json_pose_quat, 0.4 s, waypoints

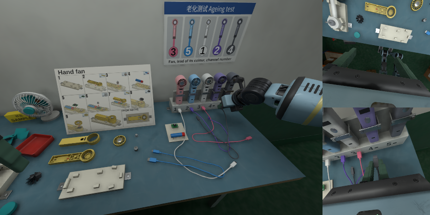R 677 -369 79, 62 2 -79, 4 -100 0, 15. L 356 300 236, 0 0 -100, 0 -100 0, 110. Base. Camera 222 -9 453, 79 -8 -61, -10 -99 0
{"right": {"position": [0.677, -0.369, 0.079], "rotation": [0.006, -0.945, -0.017, -0.326], "gripper": 0.015}, "left": {"position": [0.356, 0.300, 0.236], "rotation": [0.000, 1.000, 0.001, 0.001], "gripper": 0.110}, "base": [0.000, 0.000, 0.000]}

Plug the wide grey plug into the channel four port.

{"right": {"position": [0.703, -0.375, 0.043], "rotation": [0.005, -0.945, -0.017, -0.326], "gripper": 0.000}, "left": {"position": [0.357, 0.300, 0.235], "rotation": [0.000, 1.000, 0.001, 0.000]}}
